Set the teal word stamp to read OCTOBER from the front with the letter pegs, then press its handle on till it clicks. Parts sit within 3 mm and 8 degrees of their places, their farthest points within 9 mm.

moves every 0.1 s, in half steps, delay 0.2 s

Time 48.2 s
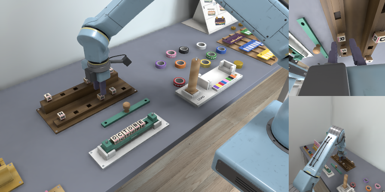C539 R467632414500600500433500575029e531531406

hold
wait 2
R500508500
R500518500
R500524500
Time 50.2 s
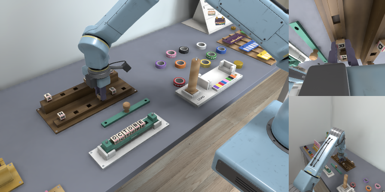C539 R467637414500600500433500575019e529534407

R541452468
R562462450
R578476437498500500500
R583488432
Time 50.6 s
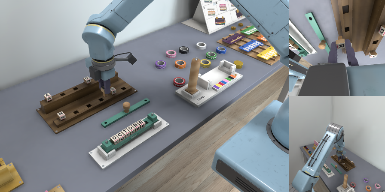C539 R475626408500600500433500575019e537521402

R587496431
R583504432
R580508436
R563510447
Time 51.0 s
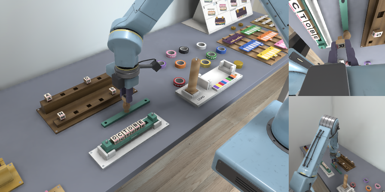C539 R492624394499600500433500575019e544512396

R542514466
R521522484
R507524495
hold
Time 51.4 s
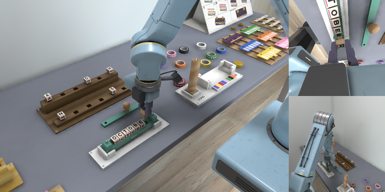C539 R505628384500600500433500575019e547508389

R500504500
hold
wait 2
R498502500
R498506502
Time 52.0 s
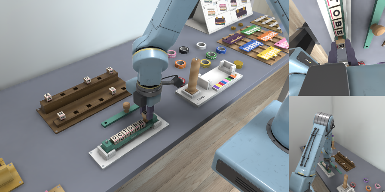C539 R505630384500600500433500574019e546509389

R500510502
R500512502
R500512500
R500512500
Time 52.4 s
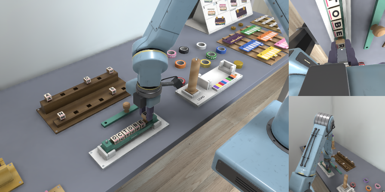C539 R504632385500600500433500574019e544510390

R500512500
R500510500
R500510500
R500512500
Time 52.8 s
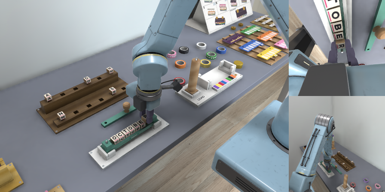C539 R504634385500600499433500575019e543511390

R500512500
hold
hold
hold
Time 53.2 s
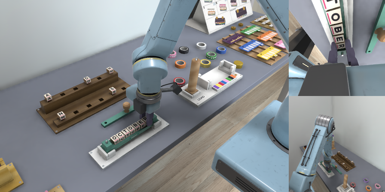C539 R504636385500600500433500574019e541512390

R500500500500500500510
hold
hold
hold
hold
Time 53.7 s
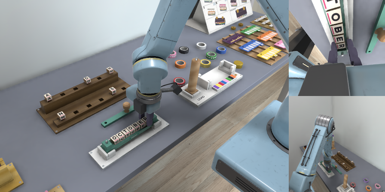C539 R505636385500600500433500574028e541512389

hold
R500482500500500500508
R497462505
R473458531
R446468561
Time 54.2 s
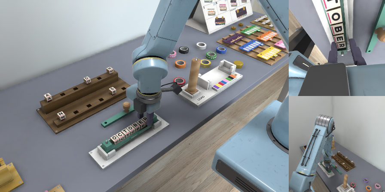C539 R504635385500600499433500574030e542512390

R435488577
R438506573e476534535
R460514546e477528519
R486512513e489512506
